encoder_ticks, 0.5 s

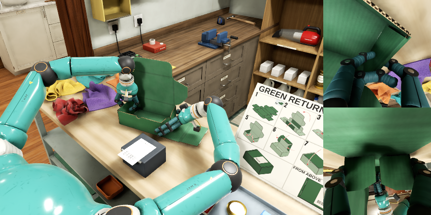R joints 108 55 -56 67 128 -72 -152, 642 -43 895, -4 81 -59, -100 -5 0, 126, tips 0 -78 143, 12 79 144, -12 84 140. L joints 146 53 -102 76 104 -88 -10, 634 159 913, 16 18 -97, -51 86 7, 0, tips 0 13 139, 12 -12 146, -12 24 97. Torso joints 299. Base. Camera -128 -489 1555, 71 44 -55, 51 -86 -2
3273,2670,1416,2806,3501,1231,319,126,0,-78,143,12,79,144,-12,84,140,3708,2653,889,2914,3232,1045,1931,0,0,13,139,12,-12,146,-12,24,97,299,0,0,2048

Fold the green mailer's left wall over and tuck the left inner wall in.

3276,2667,1415,2805,3501,1231,320,126,0,-67,148,12,71,147,-12,77,144,3706,2649,889,2905,3233,1040,1923,0,0,6,134,12,2,140,-12,17,108,299,0,0,2048
